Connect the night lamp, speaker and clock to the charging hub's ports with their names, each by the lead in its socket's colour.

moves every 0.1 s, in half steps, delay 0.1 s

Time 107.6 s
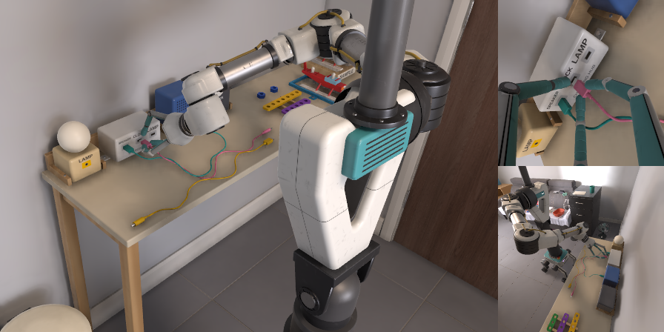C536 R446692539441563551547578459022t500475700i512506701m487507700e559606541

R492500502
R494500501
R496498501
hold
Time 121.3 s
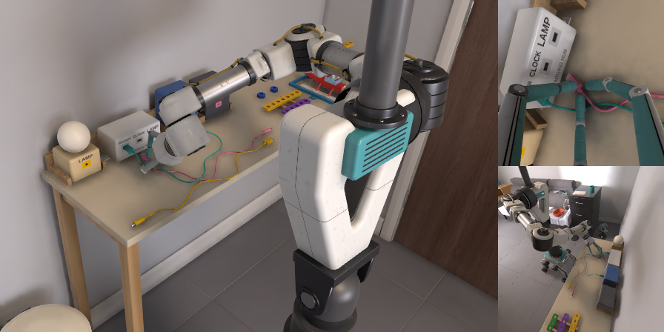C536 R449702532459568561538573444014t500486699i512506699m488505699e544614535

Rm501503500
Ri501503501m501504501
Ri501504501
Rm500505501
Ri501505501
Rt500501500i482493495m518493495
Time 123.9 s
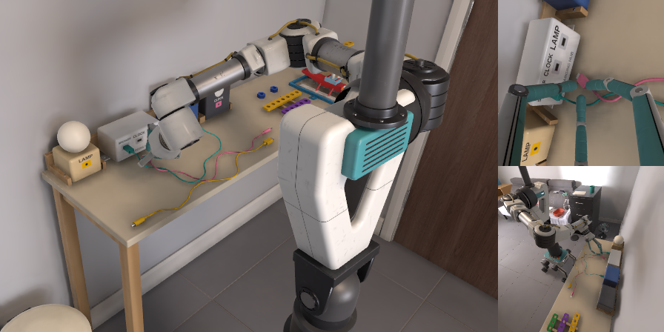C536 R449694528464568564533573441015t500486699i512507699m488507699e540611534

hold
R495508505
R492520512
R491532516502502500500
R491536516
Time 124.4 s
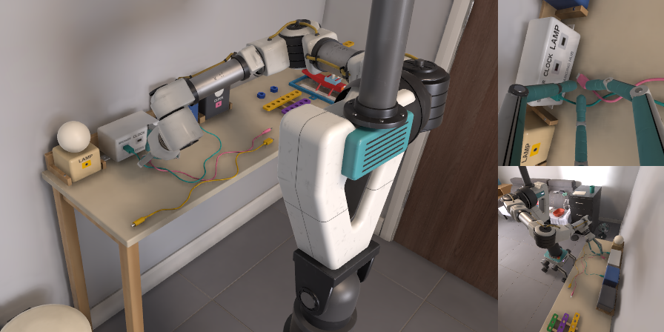C536 R449695529464568564533573440015t500486699i512507699m488507699e540612534

R493536514
R494532509500500500500
R497520505
Rm500501501
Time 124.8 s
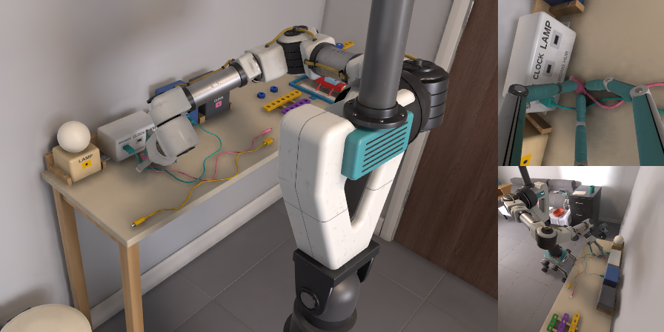C536 R447701532465568565533574441015t500486699i512507699m488506699e539615533

hold
hold
Rm500503501
Ri500503501
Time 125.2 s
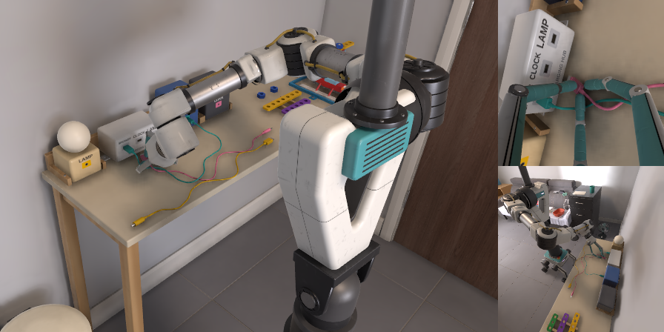C536 R447702532465568564533573441013t500486699i512505699m488505699e539616533

Rt500484500i482492495m518492494
Ri481492495m519492494
Rt500483500i484493495
Rt500491500i487498496m514499496
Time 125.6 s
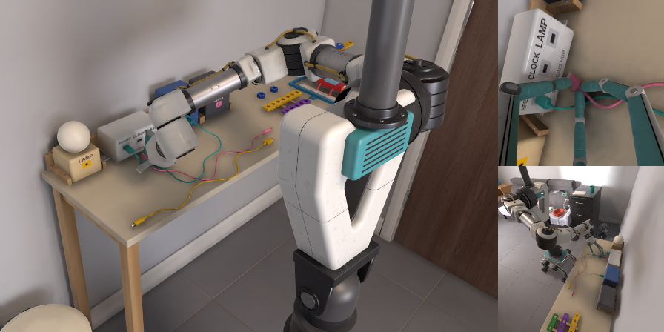C536 R447703532465568564533573440014t500473700i507501698m493500698e539616533

Ri487499496m514501496
R500498498
Rm514500496
hold
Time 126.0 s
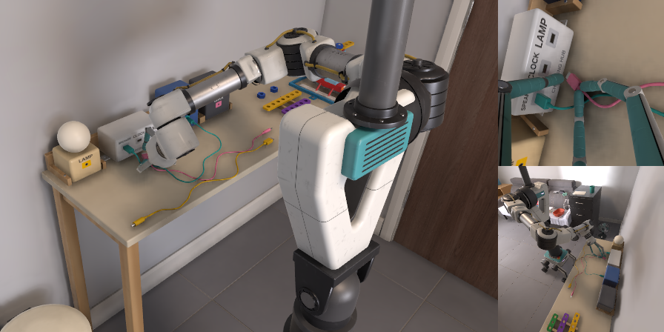C536 R447703532465568564533573441020t500464700i507501699m493500699e539616533

hold
hold
R503490495
R505482495500498500500
R507474495500492500500e514478511
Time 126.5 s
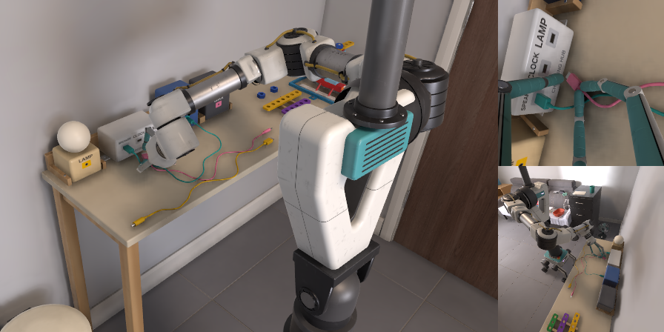C536 R447703532465568564533573441020t500464700i507501699m494500699e539616533

R509472496500484500500
R512472498500472498500
R515472501498464498500
R515474503498460498500
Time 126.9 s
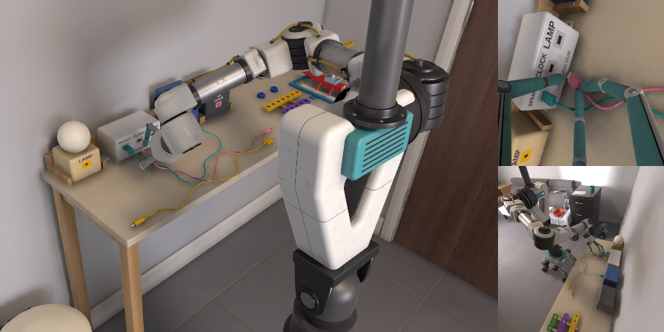C536 R448699532460568561537573443020t500464700i507502699m494500699e543612535

R516474507498458498500
R516476509500462498500
R516476511500468498500e565464522
R513480512
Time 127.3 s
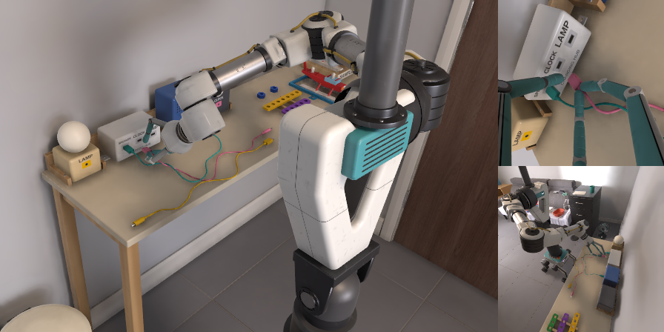C536 R450695532448569550550572452020t500464700i507502699m494500699e555607540

R507482513500488500500
R504490507
hold
R502496500500500500500
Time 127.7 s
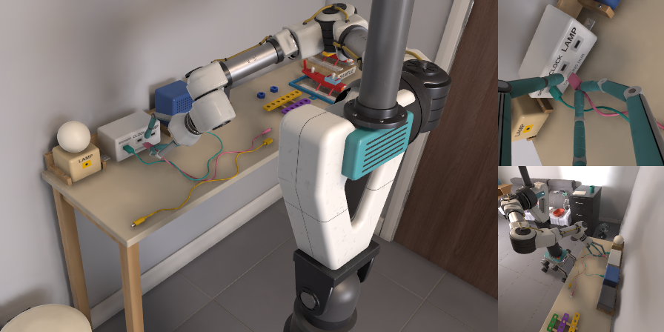C536 R451692534444569545554572457020t500464700i507502699m494500699e561603542

hold
hold
R493496507500498500500
R487494515500494500500
R485496517
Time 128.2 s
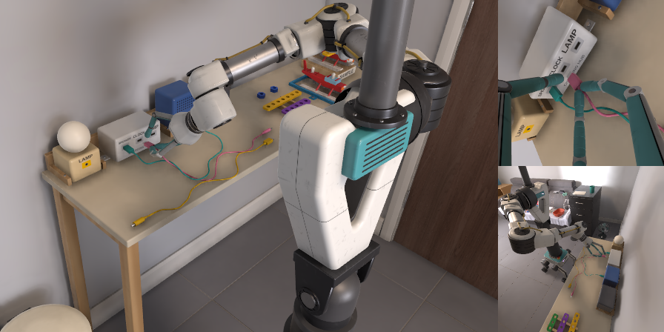C536 R451692534444569545554572457020t500464700i507502699m494500699e562603542

R486498511
R491502504
R492502500
R492502500
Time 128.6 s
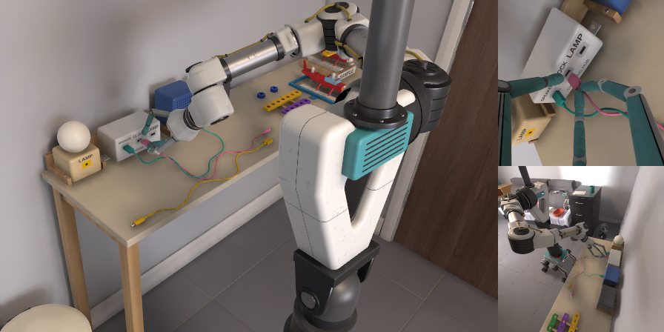C536 R449692537443569543555572458020t500464700i507502699m494500699e562602542

R492502502
R492502502
R494502501
R495498503503500504500
